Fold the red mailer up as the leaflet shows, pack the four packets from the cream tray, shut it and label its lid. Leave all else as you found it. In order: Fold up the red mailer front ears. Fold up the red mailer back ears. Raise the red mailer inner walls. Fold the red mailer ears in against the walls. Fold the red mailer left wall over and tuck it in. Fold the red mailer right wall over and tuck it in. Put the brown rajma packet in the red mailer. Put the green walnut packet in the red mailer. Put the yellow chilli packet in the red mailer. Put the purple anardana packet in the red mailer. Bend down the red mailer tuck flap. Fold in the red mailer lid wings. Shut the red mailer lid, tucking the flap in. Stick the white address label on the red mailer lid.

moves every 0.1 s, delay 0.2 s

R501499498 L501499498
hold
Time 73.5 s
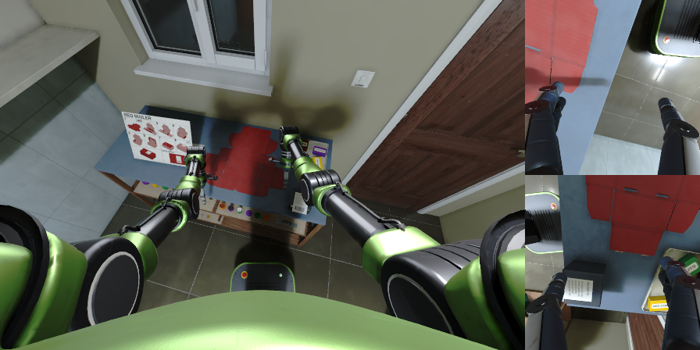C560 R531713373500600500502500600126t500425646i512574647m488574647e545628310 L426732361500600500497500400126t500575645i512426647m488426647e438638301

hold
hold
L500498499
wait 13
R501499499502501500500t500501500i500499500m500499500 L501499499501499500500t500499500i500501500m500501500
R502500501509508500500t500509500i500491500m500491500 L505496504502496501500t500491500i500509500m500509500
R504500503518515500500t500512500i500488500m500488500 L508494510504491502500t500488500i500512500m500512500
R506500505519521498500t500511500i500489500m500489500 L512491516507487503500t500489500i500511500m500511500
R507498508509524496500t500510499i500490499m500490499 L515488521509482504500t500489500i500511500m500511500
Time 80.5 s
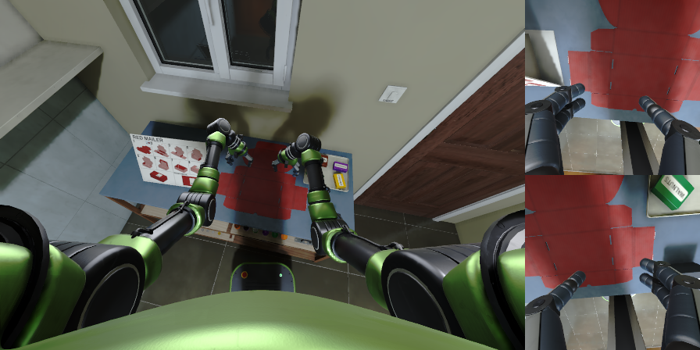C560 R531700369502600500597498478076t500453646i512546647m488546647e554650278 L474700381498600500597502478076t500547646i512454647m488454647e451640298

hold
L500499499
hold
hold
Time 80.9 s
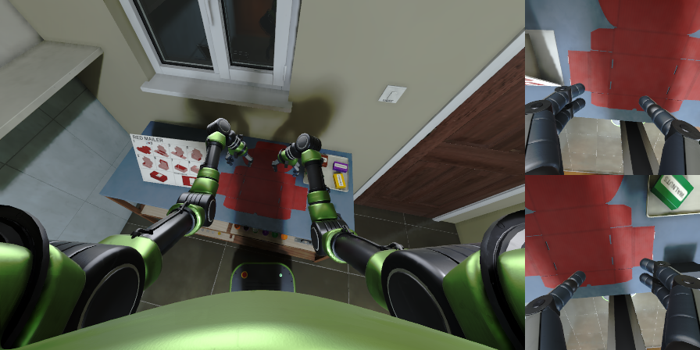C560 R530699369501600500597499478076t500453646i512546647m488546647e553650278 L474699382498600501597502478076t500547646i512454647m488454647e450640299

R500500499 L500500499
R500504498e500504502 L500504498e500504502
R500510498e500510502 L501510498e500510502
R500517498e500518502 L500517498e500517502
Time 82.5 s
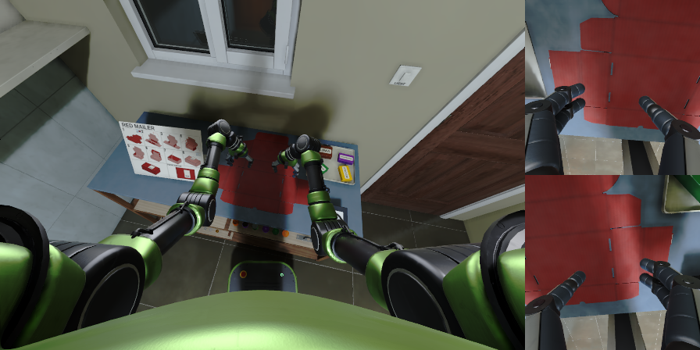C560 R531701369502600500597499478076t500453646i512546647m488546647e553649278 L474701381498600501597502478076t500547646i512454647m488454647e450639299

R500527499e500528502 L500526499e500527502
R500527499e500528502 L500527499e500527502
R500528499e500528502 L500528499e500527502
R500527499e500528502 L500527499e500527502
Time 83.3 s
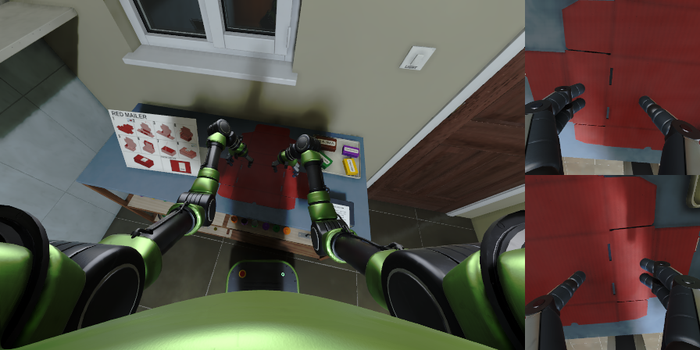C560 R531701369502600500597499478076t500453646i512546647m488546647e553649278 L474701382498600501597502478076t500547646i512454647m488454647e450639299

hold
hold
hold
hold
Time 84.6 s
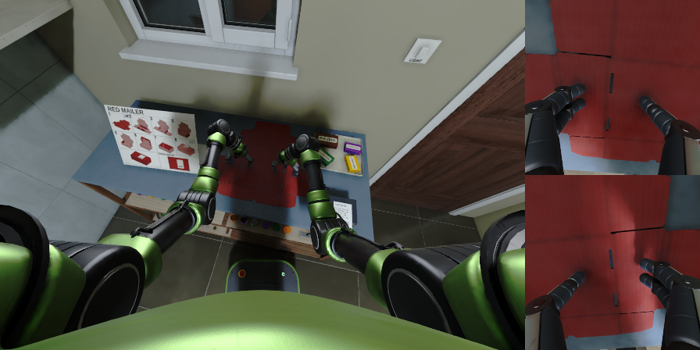C560 R530702370502600500597499478076t500453646i512546647m488546647e553650279 L474702382498600500597502478076t500547646i512454647m488454647e450639300

R499506500 L500506500
R500506499 L500506499
R500506499 L500505499
R500506499 L500505499
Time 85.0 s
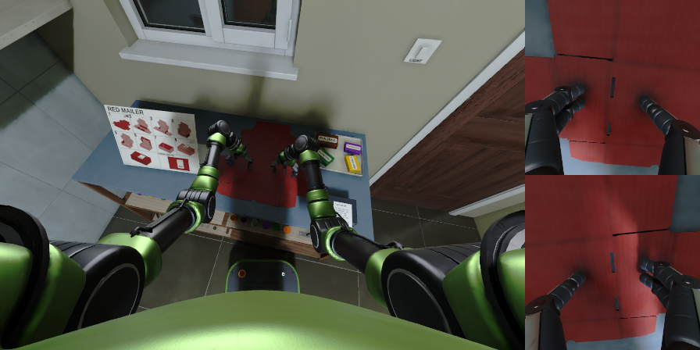C560 R530704370502600500597498478076t500453646i512546647m488546647e553649280 L473704383498600500597502478076t500547646i512454647m488454647e450639301

R500499499 L500499499t500501500
hold
hold
hold
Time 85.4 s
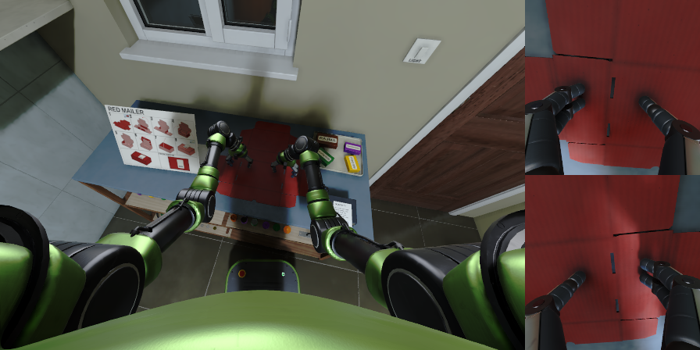C560 R530705371501600500597499478076t500453646i512546647m488546647e553649281 L473705384499600501597501478076t500547646i512454647m488454647e450638302

hold
hold
R501500499 L500501499t500501499
R501502498 L500502498500499499500
R500502493500498500500 L499502489500497499500t500500499
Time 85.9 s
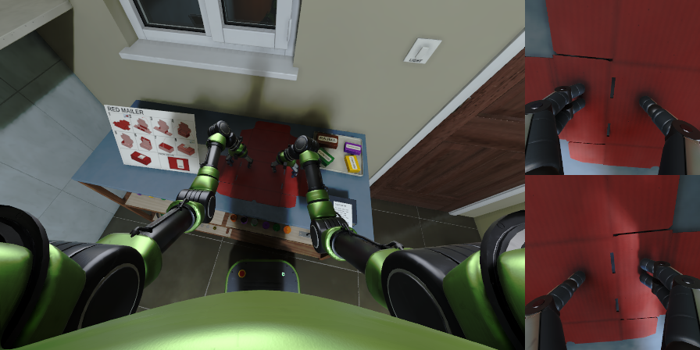C560 R530704370501600500597499478077t500452646i512546647m488546647e553649280 L473704383498600501597502477077t500547646i512454647m488454647e450639301

R499502486499496500500 L497501478500495499500t500500501
R498502480499494500500 L496501468500494500500t500500501
R497502477499493499500 L495501463500493500500
R497502476500492499500t500501500 L495501462499493500500
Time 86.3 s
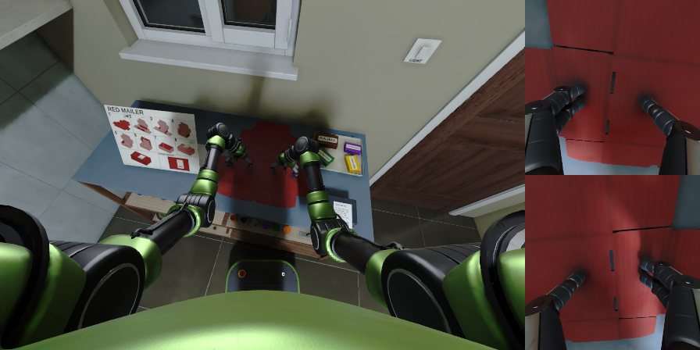C560 R530705368501600500598499480077t500452646i512546647m488546647e553650279 L473705380499600501598501481077t500548645i512453647m488453647e450641298

R497502477500492499500 L495501462499493500500t500499500
R497502477499492499500 L495501462499493500500
R497502477499492499500 L496501462499492500500
R497502477499492499500t500501500 L496502462499492500500
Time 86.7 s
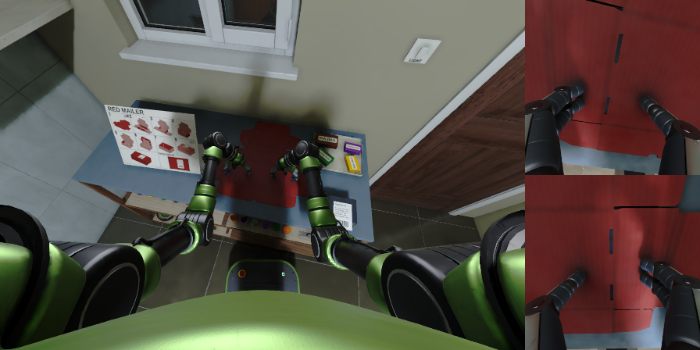C560 R529705362501600501599499488077t500452646i512546647m488546647e553652274 L471705369499600501599501488077t500548646i512453647m488453647e448648286

R497502478499493499500 L496501464500493500500m500501500
R497501483 L497501473500495500500
hold
R499502495500498500500
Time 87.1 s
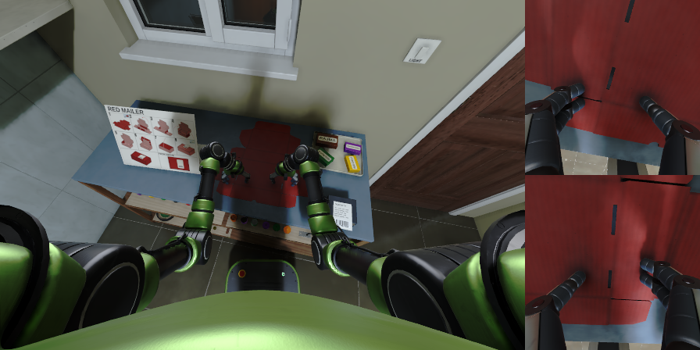C560 R528705356501600500600499495076t500453645i512546647m488546647e553653270 L470705358499600501600501496077t500548646i512453647m488454647e447653274

hold
hold
hold
R502497494499500500500t500504497i500496498m500496498 L497497497499501500500t500496498i500504498m500504497
R504493490499502500500t500512486i500488487m500488487 L492493497499502499500t500488488i500512488m500512487
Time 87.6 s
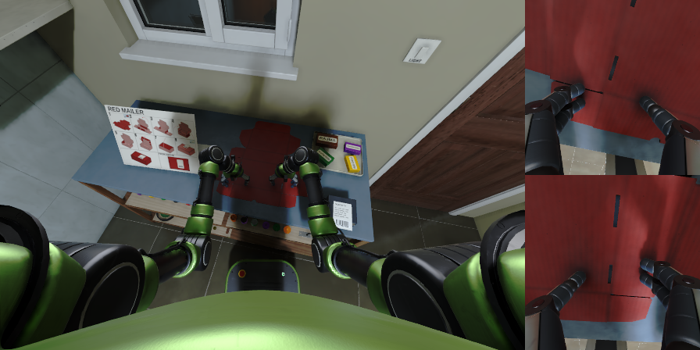C560 R527705355501600500600499497076t500453645i512546647m488546647e553654268 L470705356499600501600501498077t500548646i512453647m488454647e447654270

R508492481500504502500t500513485i500488486m500488486 L484492496500505498500t500487486i500512486m500513485
R512493474501506503500t500509489i500492489m500492489 L477494495500507496500t500490488i500509489m500508490
R514496468501508504500t500507498i500496499m500496499 L472497493500508496500t500493498i500504499m500504499
R516498466501509504500t500502498i500499497m500499497 L469498493499509495500t500499497i500501497m500501498
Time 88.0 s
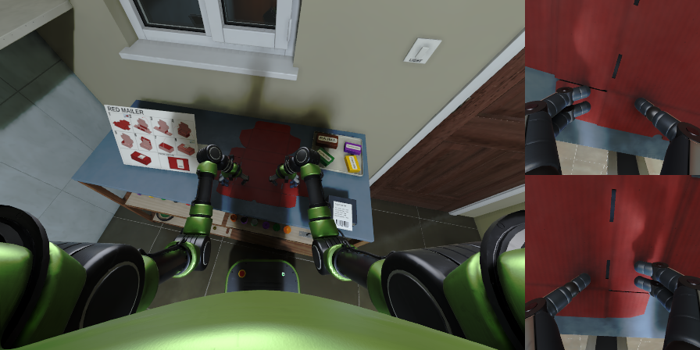C560 R528703352501600500600499495053t500464635i512534637m488534637e554654265 L468703355500600500600500496054t500537636i512465637m488466636e446654269

R516499465500509504500t500504498i500497499m500497499 L468498493499509495500t500497499i500502499m500502499
R516500466500509505500t500509495i500493497m500493497 L469499493499509495500t500491495i500507497m500506497
R514502470500508504500t500501499i500501500m500501500 L474502494499508496500t500501500i500499500m500499500
R512504475500507503500t500496501i500501499m500501499 L480505496500506497500t500503499i500499498m500499499
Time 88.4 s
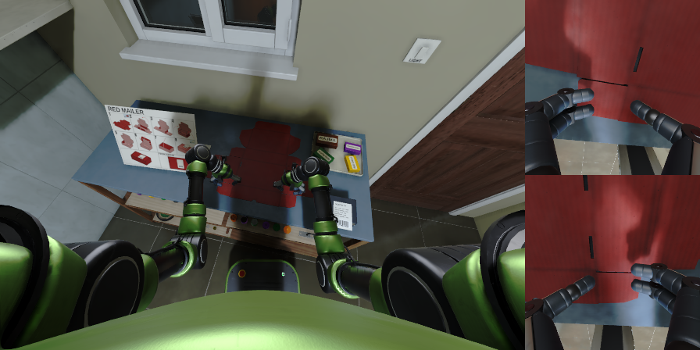C560 R533703342496600501599504487044t500470630i512531632m488531632e556657253 L459703354505600499599495486045t500531631i512469632m488470632e444654270

R507509483 L488510497500504499500
R504512490i500501499m500501499 L493512498
R502511495500501501500 L497510499
hold
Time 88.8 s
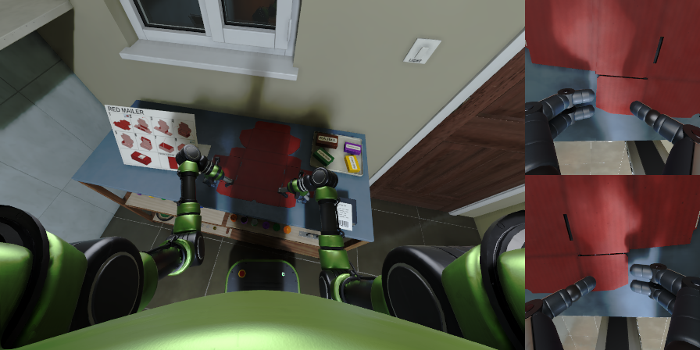C560 R537704334492600502597508479043t500470630i512530631m488530631e556657243 L452704352509600498597491479044t500531630i512470631m488470631e442653272

hold
hold
hold
R500500499
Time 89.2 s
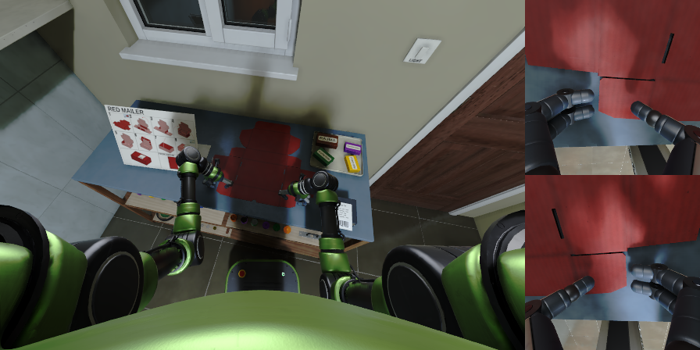C560 R537706333491600502597509478045t500469630i512530631m488530631e556657242 L451707352509600498597491478045t500532629i512469630m488470631e442653272

R500501499 L501500499
L501501499
R500503499 L501502499
R500504499 L500504499
R500505499 L500505499
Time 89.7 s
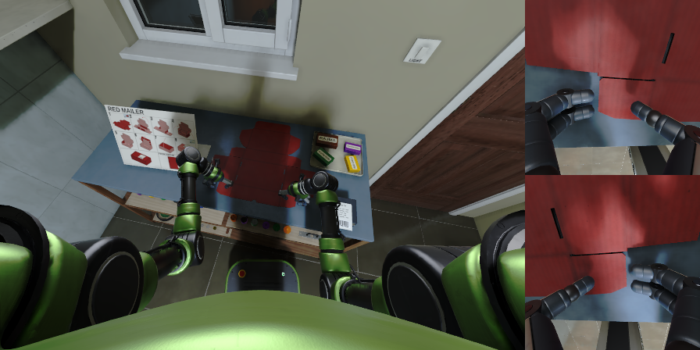C560 R537707333491600502597509478045t500469630i512530631m488530631e556657242 L451707352509600498597491478045t500532629i512469630m488470631e442653272

R500505499 L500505499
R500505499 L500505499
R500505499 L500504499
R500505499 L500505499
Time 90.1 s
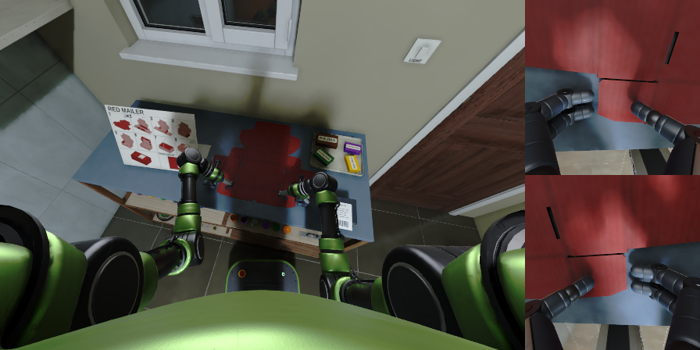C560 R537709333491600502597509478045t500469630i512530631m488530631e556657242 L451709352509600498597491478045t500532629i512469630m488470631e442653272

R500499499 L500499499
Li500500501
Lm500499501
hold
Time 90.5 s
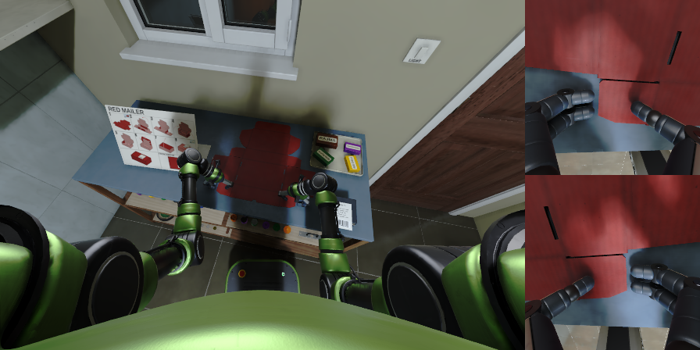C560 R537709333492600502597509478045t500469630i512530630m488530630e556657242 L451709353508600498597492478045t500532629i512470630m488470630e442653272

hold
hold
R495500501 L506500498500501499500m500499500
R490500502 L511500498
R490500502501500500500 L511499498i500499500
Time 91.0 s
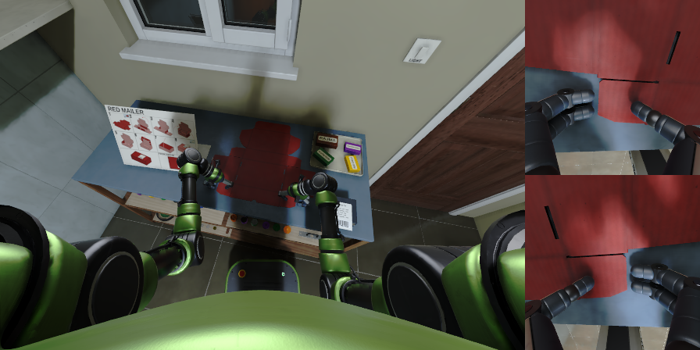C560 R537709333492600502597509478045t500468630i512530631m488530631e556657241 L451709352508600498597491478045t500532629i512470631m488470631e442653272

R494498501 L507498498
R497495500501500501500 L504495499500500499500m500501500
R498491500501500503500 L502491499499500497500i500502500
R497484500502500507500i500497500m500497500 L502484499499500493500i500503500m500503500
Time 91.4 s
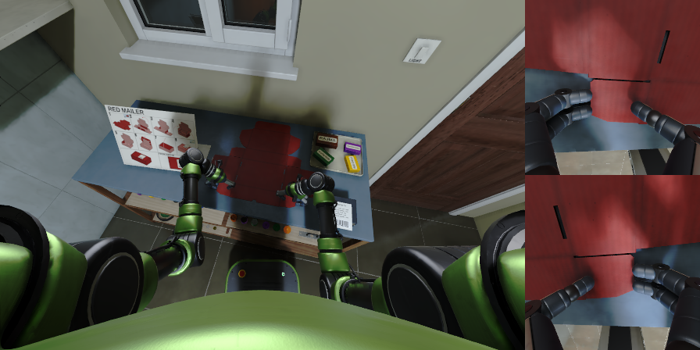C560 R535709333492600502597508478047t500468630i512532631m488532631e556657242 L453709352509600498597491478047t500532629i512467631m488467631e442653271

R496477500503500512500i500496499m500496499 L503477499498500488500i500504499m500504499
R494472500504500518500 L506472498499497482500i500505499m500505499
R492469501505500524500i500495498m500495498 L508470498499494476500i500506499m500506499
R489469501506500530500i500494498m500494498 L512469498498492470500m500507498
